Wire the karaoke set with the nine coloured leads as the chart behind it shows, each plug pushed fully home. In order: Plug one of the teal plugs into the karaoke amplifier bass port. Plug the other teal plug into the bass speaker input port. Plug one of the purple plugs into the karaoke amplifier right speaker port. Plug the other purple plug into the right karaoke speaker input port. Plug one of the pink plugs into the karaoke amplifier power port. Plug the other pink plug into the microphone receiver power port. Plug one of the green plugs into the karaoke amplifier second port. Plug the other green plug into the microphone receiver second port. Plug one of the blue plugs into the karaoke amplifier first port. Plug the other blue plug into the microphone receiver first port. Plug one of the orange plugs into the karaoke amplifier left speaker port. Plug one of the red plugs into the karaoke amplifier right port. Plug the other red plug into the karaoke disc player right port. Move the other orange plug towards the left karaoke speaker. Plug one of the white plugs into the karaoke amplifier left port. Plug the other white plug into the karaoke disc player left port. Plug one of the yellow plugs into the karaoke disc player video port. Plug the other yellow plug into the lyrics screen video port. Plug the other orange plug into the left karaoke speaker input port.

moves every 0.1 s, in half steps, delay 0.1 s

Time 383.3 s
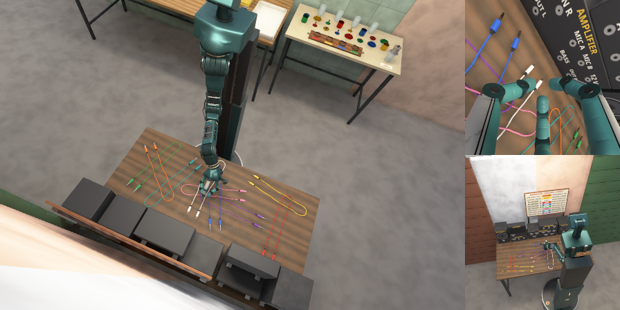C562 R499811356469564429408461505023t500480653i517510652m483510652e505767463

hold
hold
hold
R478500510496500502500
R452500521495500502500
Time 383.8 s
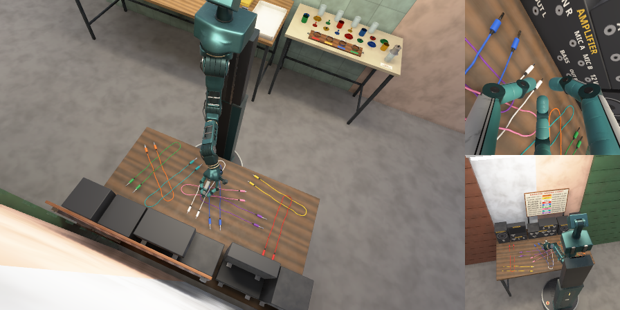C562 R499811356469564429408461505023t500480653i517510652m483510652e505767463

R427502532491500504500
R411502537489500505500
R415502535489500505500
R428500530489502505500
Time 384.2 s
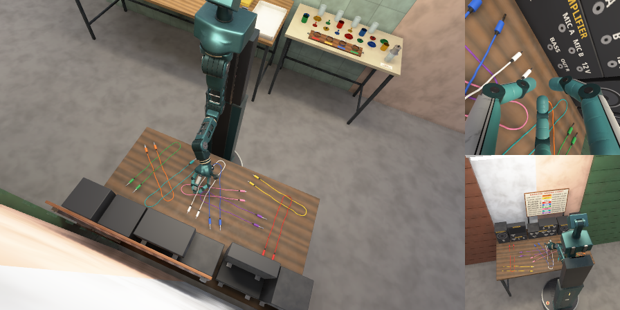C562 R485811362468559425409460507023t500480653i517510652m483510652e509766468

R446500522493502503500
R463502514497500503500
R479500507499500503500
R493500503
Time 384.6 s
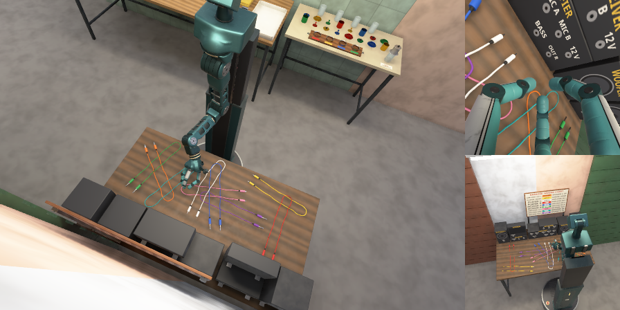C562 R473811367467554422410458509023t500480653i517510652m483510652e513766467

hold
hold
B500500501
B500500510
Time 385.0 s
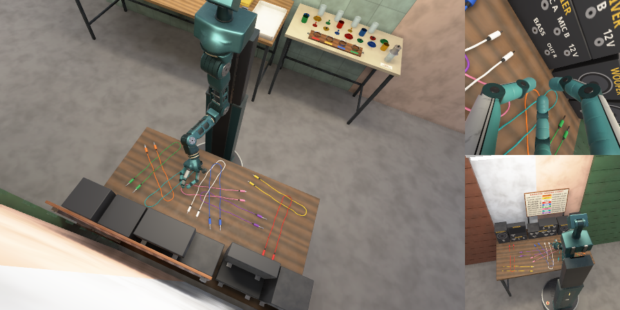C562 R472811367467553422410458510023t500480653i517510652m483510652e513766467

B500500527
R502500499 B500500546
B500500558
B500500562
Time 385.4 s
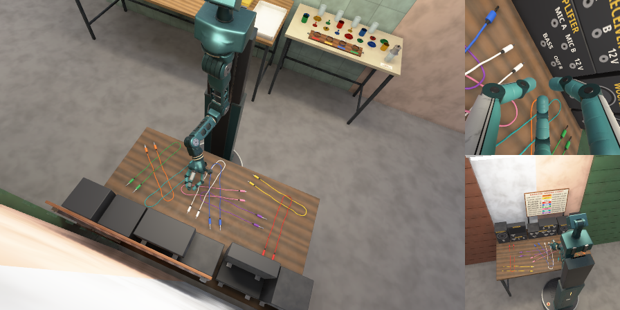C562 R482811364474553419409458501023t500480653i517510652m483510652e514766467

B500500558
B501500548
B501500532
B502500515
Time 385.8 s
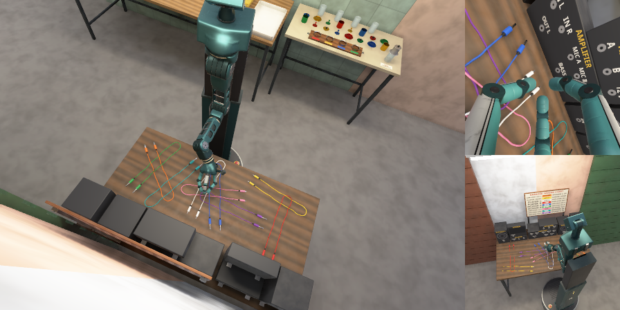C562 R500811360487553416410458487023t500480653i517510652m483510652e515766468

R498500500 B510500503
B525500499
B538500503
B543500506
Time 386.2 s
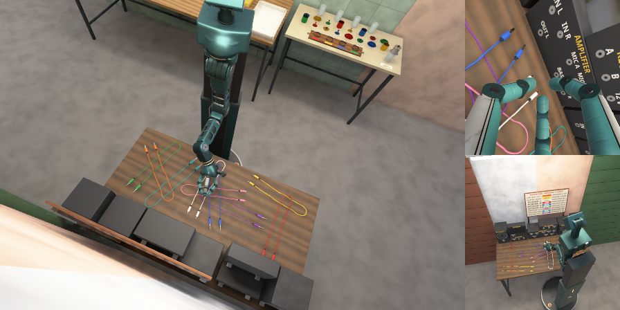C562 R499810355488553416410458487023t500480653i517510652m483510652e514766463

B538501506
B525501506
hold
hold
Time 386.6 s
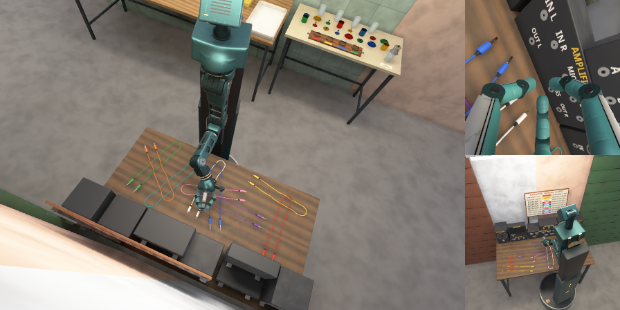C562 R498812338489554417411458485023t500480653i517510652m483510652e512766447

hold
hold
hold
hold
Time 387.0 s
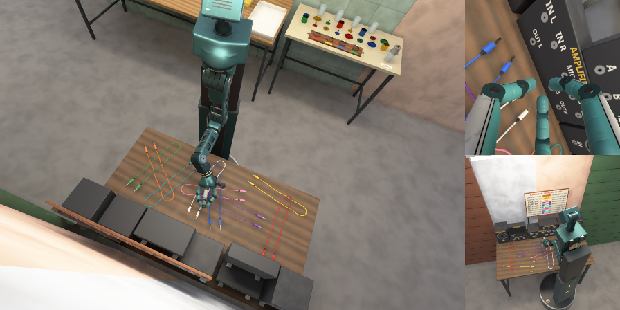C562 R499811341489553416411458485023t500480653i517510652m483510652e512766448

hold
hold
hold
hold
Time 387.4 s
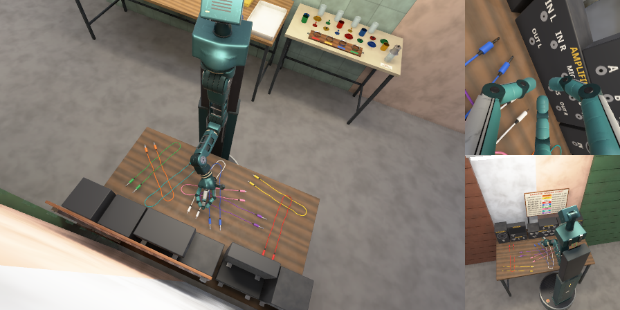C562 R499811340489553416411458485023t500480653i517510652m483510652e512766448

R495500495501494506500 B500500500
R491498491500488514500
R489494492499482522500
R487492494500478526500
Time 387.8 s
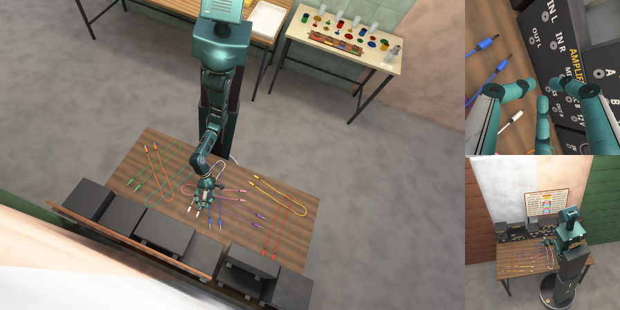C562 R497811339491552415416449478023t500480653i517510652m483510652e512766446

R485494496502476528500
R487496496502476526500
R487498496502474526500
R489500496504472526500
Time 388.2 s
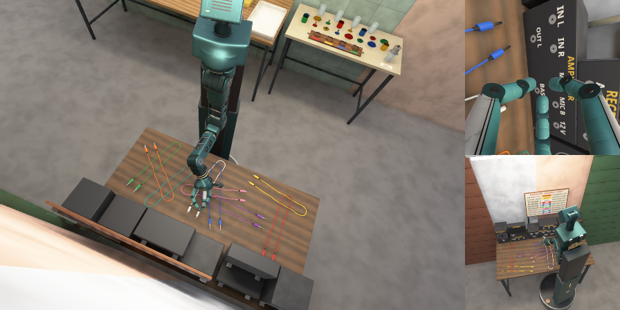C562 R495810338495551414431436466023t500480653i517510652m483510652e511767443

R490500499505472523500
R490502501505472521500
R491504505505470521500
R493506507507470521500
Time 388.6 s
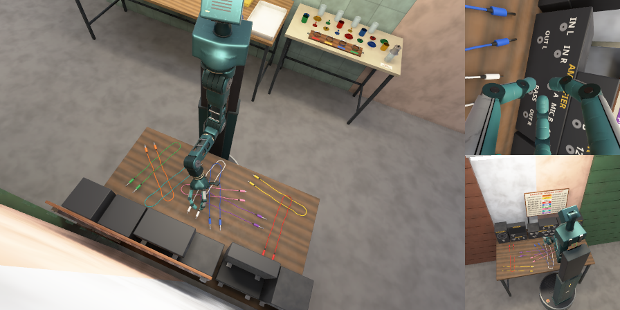C562 R493810338505554416453427451023t500480653i517510652m483510652e509767439

R493508507507470521500
R491512509509470519500
R492512513509468517500
R492514517510468515500
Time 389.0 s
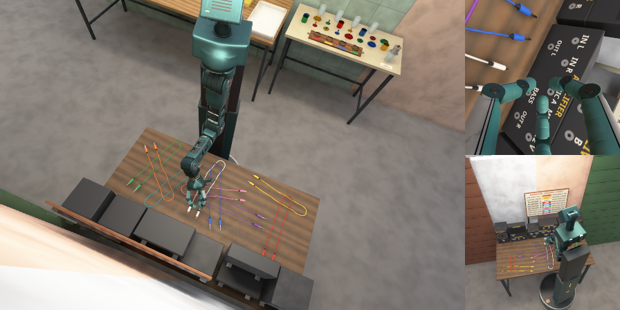C562 R491813341517561422480425437023t500480653i517510652m483510652e507767434

R493516519510468515500
R493516519510468515500
R491518524512466512500
R492518525514466510500
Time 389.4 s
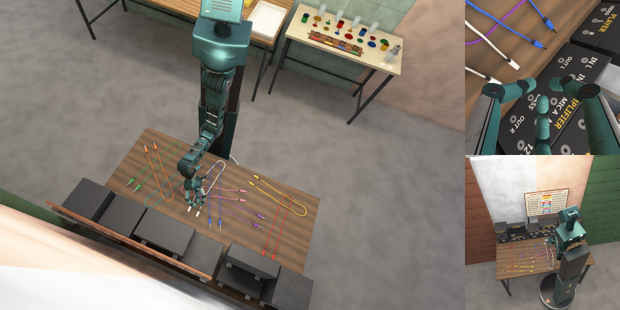C562 R490816346529569433505429429023t500480653i517510652m483510652e505767430

R492518527514468510500
R490518530514468510500
R489520534515466508500
R489520536515466506500
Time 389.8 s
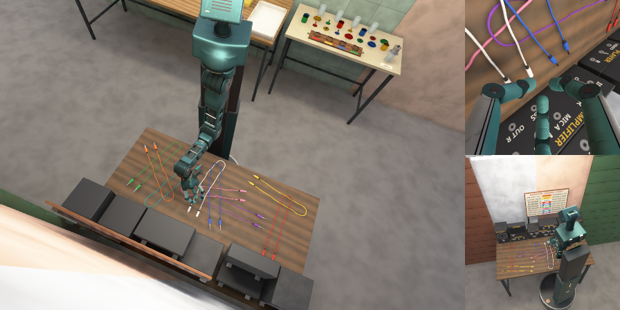C562 R488820352537576447525437427023t500480653i517510652m483510652e504767428

R489520536515466504500
R487520538517466504500
R486518542518468501500
R486518542518468499500
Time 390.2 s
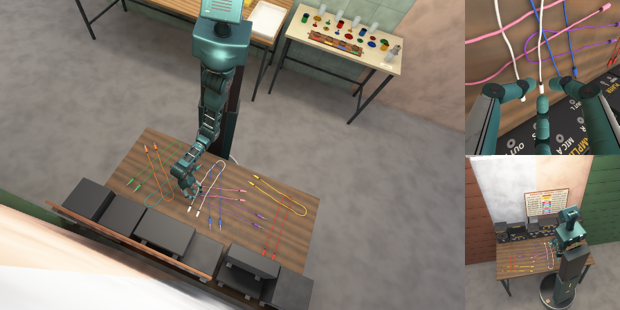C562 R486825361547582467545446429023t500480653i517510652m483510652e501767424

R486518544518466499500
R484516545518466499500
R483514547518468497500
R483514549519470495500
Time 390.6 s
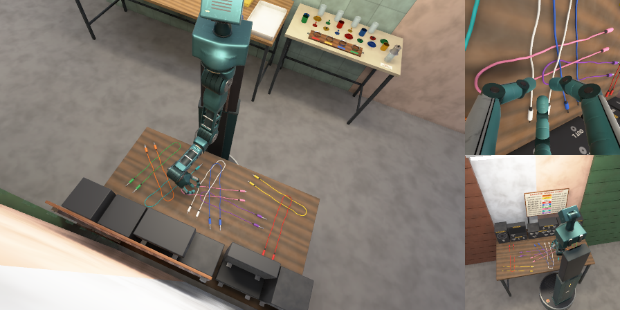C562 R482829373554584494563455436023t500480653i517510652m483510652e498766420

R481512547519470493500
R481510547521468493500
R481510547521470493500
R479508548521470491500
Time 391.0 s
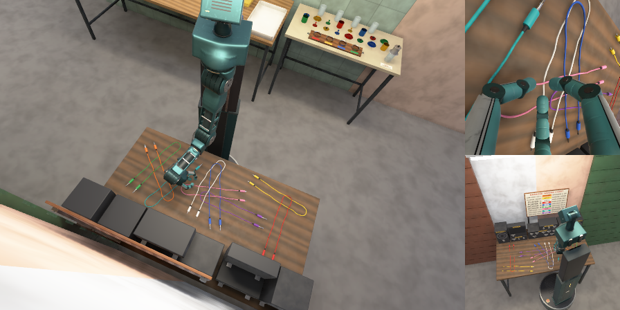C562 R479831383557581516573460445023t500480653i517510652m483510652e496765418

R477508548521472489500
R476506546523472489500
R476504546523472489500
R476504544520474487500
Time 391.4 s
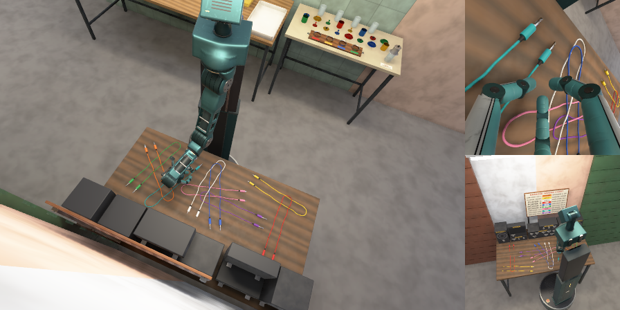C562 R474832394557571541580461455023t500480653i517510652m483510652e492764414

R477504538518478487500
R480504531517482489500
R485508522513486492500
R490510516509490495500
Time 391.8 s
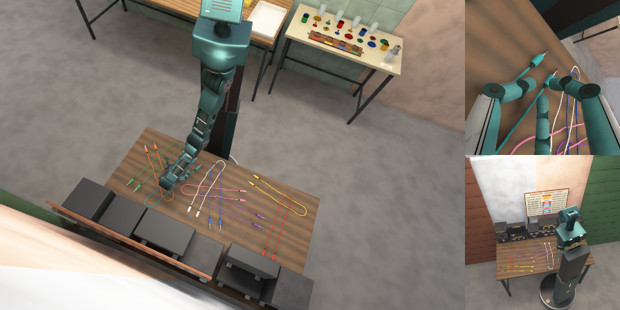C562 R469833402556559558583459462023t500480653i517510652m483510652e488762409

R495506507
R498502502500498500500
hold
R502500500500500500500
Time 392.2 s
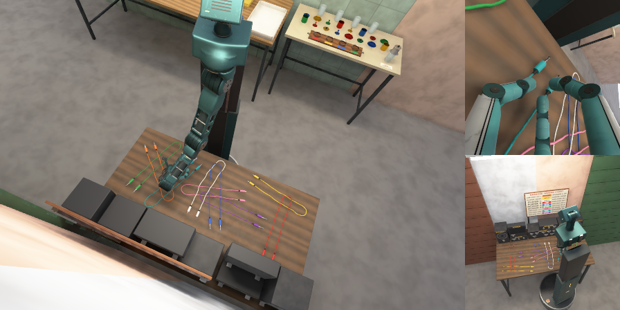C562 R468834404555556562583458464023t500480653i517510652m483510652e486761407

hold
hold
R505502518497502505500
R511502535493506507500
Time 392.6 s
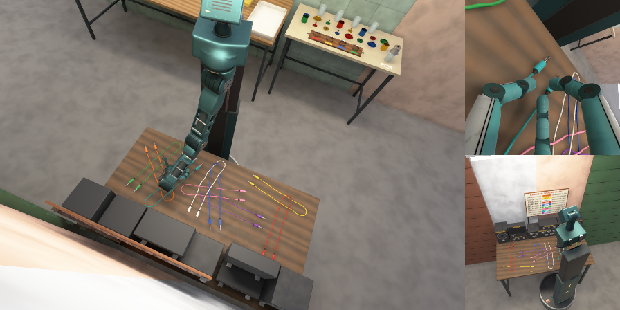C562 R468834405555557561584459463023t500480653i517510652m483510652e487762409

R517502544491508509500
R518504540491506509500
R517512534495504505500
R515520522
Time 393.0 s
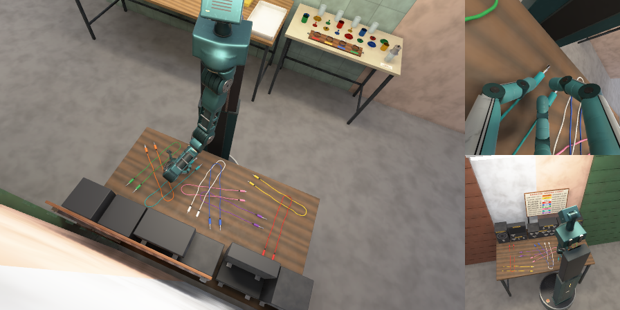C562 R472835412554564555584462462023t500480653i517510652m483510652e494765419

R510522511
R505522505
R502516502
R502512500
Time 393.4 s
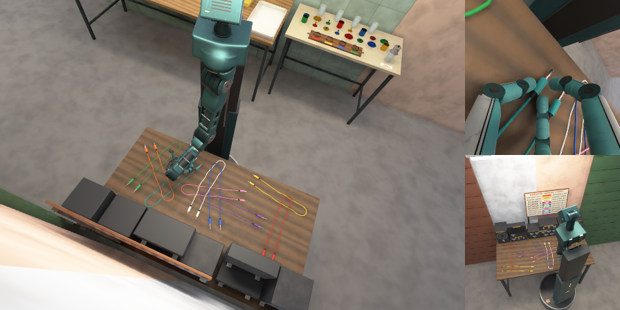C562 R473840415554564555584462462023t500480653i517510652m483510652e496766421

R500506500
Rt500499500
hold
Rt500502500i498499500m502499500
Rt500504500i496498500m504498500
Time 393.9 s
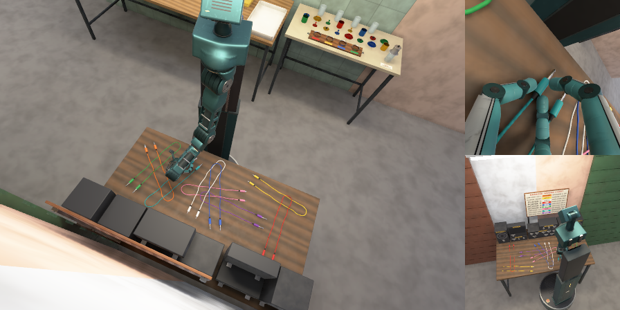C562 R473840415554564555584462462022t500482652i517510652m483510652e495766420

hold
Rt500504500i496497500m504498500
Rt500499500i496497500m499500500
Rt500501500i498499499m503499499
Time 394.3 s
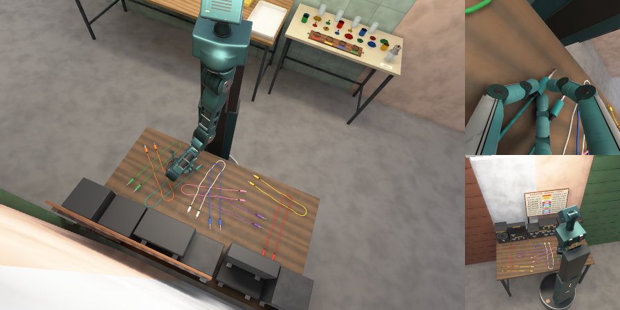C562 R473841415554564555584462462014t500485652i513507653m486508653e495766420

Rt500504498i495497497m507496497
Rt500508496i492496494m511494494
Rt500508496i492496495m511494494
R500494500i496498498m509495495
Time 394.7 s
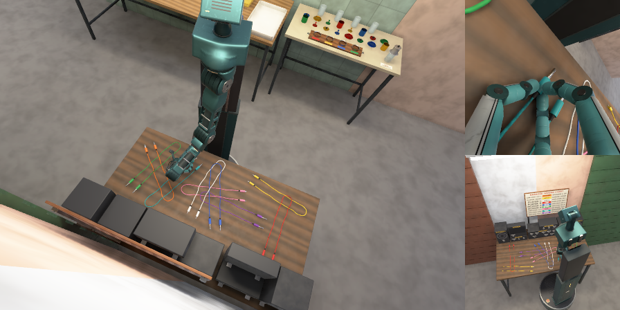C562 R473841415554564555584462462006t500486652i505503648m487507652e495766420

R500488500t500504499i502501502m505497498
R500480500i504502503m504497498
R500474500
R500468500m504497498
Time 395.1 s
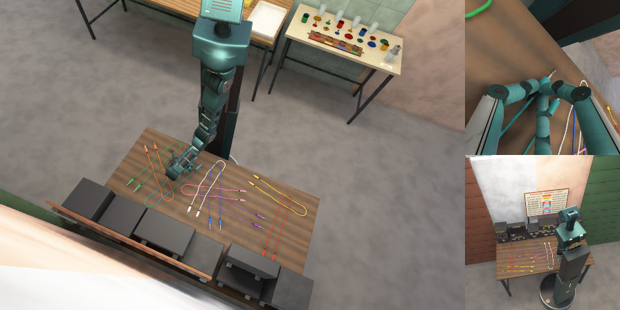C562 R473838415554564555584462462008t500485652i507504650m487507652e496766421

R500466500
R502476500
hold
hold
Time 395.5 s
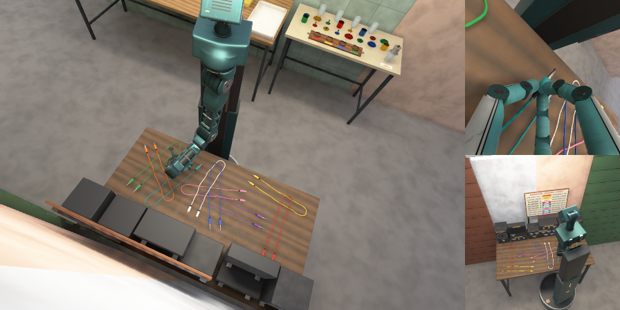C562 R474832415554564555584462462009t500485652i508504650m487508652e498767424

R498500500
R500498498
R503486493494504503500
R508474485491510505500
